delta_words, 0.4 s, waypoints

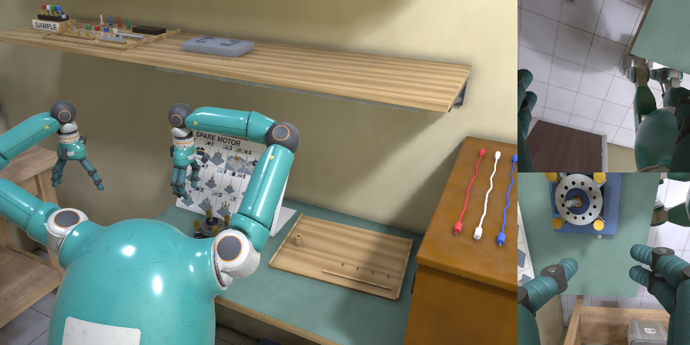R -215 715 1268, 1 100 0, -39 1 -92, 49, tips 0 -34 145, 12 33 146, -12 33 147. L -565 720 1312, 0 100 0, 98 0 -22, 126, tips 0 75 145, 12 -74 147, -12 -74 147. Camera 1815, 0 46 89, 100 0 0

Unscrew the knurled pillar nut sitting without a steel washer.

R right 9 down 25 away 2 tipnear 1 cw 5 tipleft 1 close 12t500507500i500494500m500493500 L right 0
